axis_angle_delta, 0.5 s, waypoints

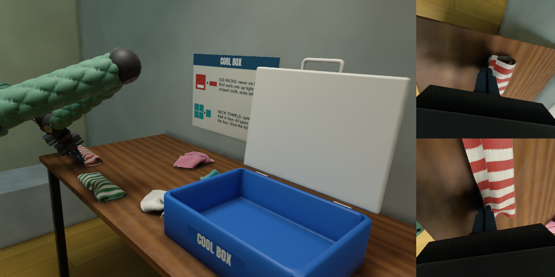R 591 -22 27, 46 -7 -88, 87 -14 47, 3. L 619 156 27, 46 -7 -88, 87 -14 47, 3. Camera -76 -1317 525, 74 61 -27, 64 -77 3

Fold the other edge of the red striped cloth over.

right position: 0.1 -0.1 -0.2; rotation: -0.06 1.00 0.05 0.5; gripper: 0.8
left position: 0.2 0.0 -0.3; rotation: -0.91 0.02 -0.41 0.1; gripper: 0.8
